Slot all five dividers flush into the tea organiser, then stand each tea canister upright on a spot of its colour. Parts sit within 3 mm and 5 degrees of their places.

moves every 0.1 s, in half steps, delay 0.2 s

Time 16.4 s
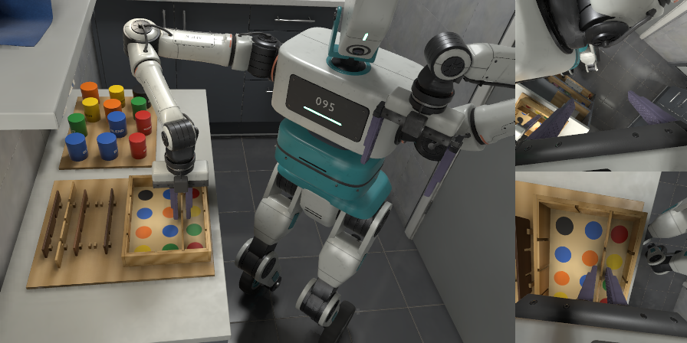C544 R470724436500600500599500514021e440636501 L583650408500600500580500440128e658589406

R481442498500524500500
R464446494500544500500
R455466492500558500500
R450488492500564500500
R448498491500566500500
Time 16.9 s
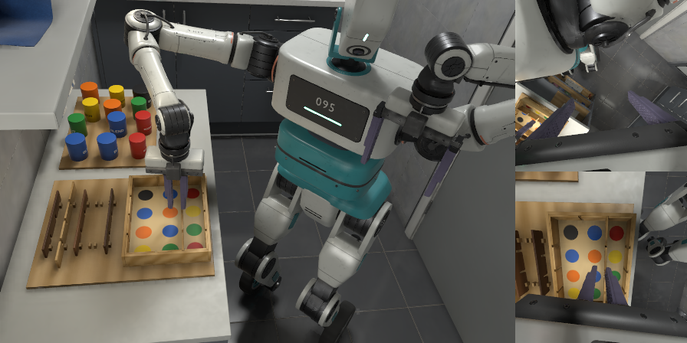C544 R465711435500600500600500491021e440631505 L583650408500600500580500440128e658590406

R446502492500568500500
R448502493500566500500e501494502
R448500493500566500500
R448498491501566502500
R448502493501566502500
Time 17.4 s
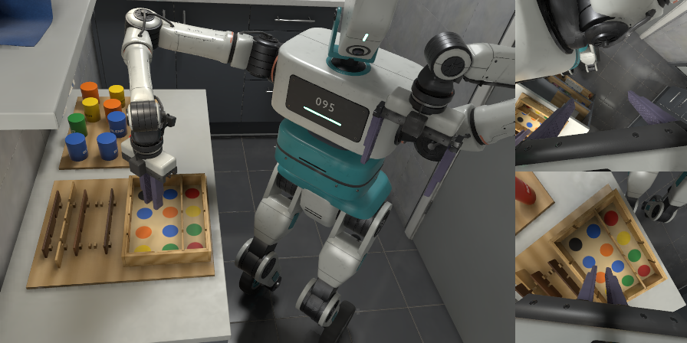C544 R451711433501600500574500433021e440631506 L583650408500600500580500440128e658590406

R448500493500566500500
R448500493500566500500
R448500491499566503500
R448500491499566503500
R450500492500566500500e502494486
